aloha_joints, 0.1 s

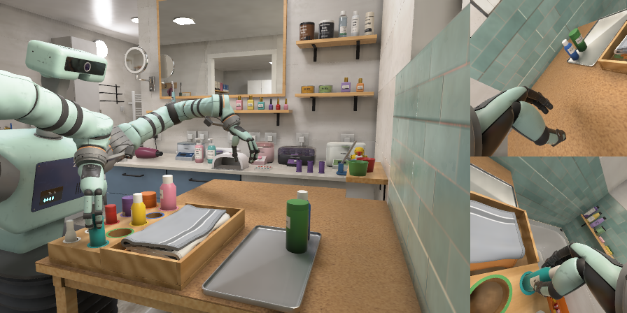R joints 131 61 -90 138 -129 131 -74, 387 -157 92, -2 1 -100, 57 -82 -3, 22, tips 13 20 105, 19 54 105, 3 55 105. L joints 142 102 -114 110 115 -69 45, 534 348 154, 0 1 -100, -98 18 0, 42, tips 13 -12 105, 18 -66 106, 4 -67 105. Torso joints 145. Base. Camera 859 -653 307, -33 93 -14, 94 33 0
[2.470, 1.778, -1.984, 1.926, 2.013, -1.202, 0.779, 0.52, 0.013, -0.012, 0.105, 0.018, -0.066, 0.106, 0.004, -0.067, 0.105, 2.289, 1.068, -1.570, 2.401, -2.245, 2.292, -1.298, 0.28, 0.013, 0.020, 0.105, 0.019, 0.054, 0.105, 0.003, 0.055, 0.105, 0.145, 0.000, 0.000, 0.000]

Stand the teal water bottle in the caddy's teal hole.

[2.470, 1.778, -1.984, 1.926, 2.013, -1.202, 0.779, 0.52, 0.012, -0.012, 0.105, 0.018, -0.066, 0.106, 0.004, -0.067, 0.105, 2.278, 1.061, -1.574, 2.404, -2.253, 2.287, -1.284, 0.09, 0.015, 0.037, 0.100, 0.017, 0.044, 0.102, 0.004, 0.049, 0.103, 0.145, 0.000, 0.000, 0.000]
